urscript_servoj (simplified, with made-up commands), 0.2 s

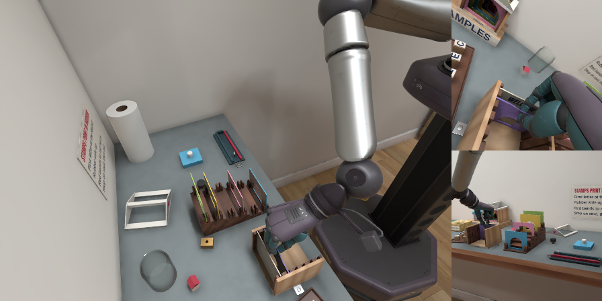R joints 14 81 51 94 39 -55 -68, 618 190 92, 16 -2 -99, 99 0 16, 0, tips 15 39 124, 16 55 125, 7 45 63, -10 43 56, -22 42 51. Torso joints 765. Base. Camera 752 406 628, -12 -72 -68, -97 23 -7
servoj([0.2449, 1.4116, 0.8935, 1.6454, 0.6825, -0.9565, -1.1870])
rq_move(255)
set_thumb([0.015, 0.039, 0.124])
set_index([0.016, 0.055, 0.125])
set_middle([0.007, 0.045, 0.063])
set_ring([-0.010, 0.043, 0.056])
set_little([-0.022, 0.042, 0.051])
set_torso([0.765])
set_base([0.000, 0.000, 0.0000])

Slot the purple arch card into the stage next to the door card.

servoj([0.2449, 1.4102, 0.8937, 1.6464, 0.6843, -0.9573, -1.1877])
rq_move(241)
set_thumb([0.015, 0.033, 0.124])
set_index([0.015, 0.062, 0.126])
set_middle([0.007, 0.044, 0.067])
set_ring([-0.010, 0.041, 0.060])
set_little([-0.022, 0.040, 0.054])
set_base([0.000, 0.000, -0.0002])
